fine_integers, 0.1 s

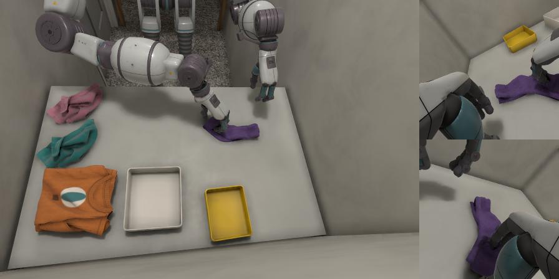R 587 136 33, -3 -4 -100, 71 70 -5, 49, tips 21 23 153, 30 92 154, 6 92 154. L 510 320 113, 0 0 -100, -98 -21 0, 42, tips 21 -27 153, 30 -89 155, 6 -89 155. Base. Camera 1018 -44 822, -40 18 -90, 15 98 13
58723,13575,3290,-12026,-28903,776,4861,2113,2329,15327,3010,9216,15422,581,9244,15421,50998,32000,11323,24382,-19783,2,4155,2122,-2707,15326,2976,-8898,15488,577,-8907,15478,0,0,0

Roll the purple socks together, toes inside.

58672,13504,2547,-12224,-29316,-996,4883,2126,2346,15327,3006,9220,15419,585,9231,15416,51001,32001,11329,24392,-19785,-17,4161,2120,-2721,15325,2975,-8899,15490,578,-8907,15482,15,-2,0
